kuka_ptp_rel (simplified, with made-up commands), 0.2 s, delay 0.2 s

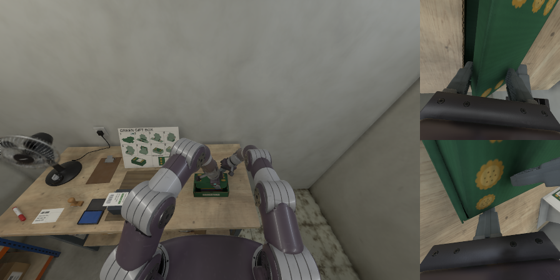R joints -1 71 18 53 47 46 -36, 573 -61 61, 3 53 -85, -3 85 53, 0. L joints -27 41 31 83 33 9 -94, 474 -40 108, 21 -20 -96, 98 6 20, 65. Torso joints 900. Base. Camera 27 0 881, 73 1 -69, 1 -100 0

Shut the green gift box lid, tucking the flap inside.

R: PTP_REL {A1 0.01, A2 0.09, A3 -0.06, A4 -0.08, A5 -0.04, A6 0.05, A7 0.06}
L: PTP_REL {A1 -0.05, A2 0.43, A3 0.64, A4 -0.72, A5 0.66, A6 0.11, A7 -0.61}
L: GRIP(63.2)
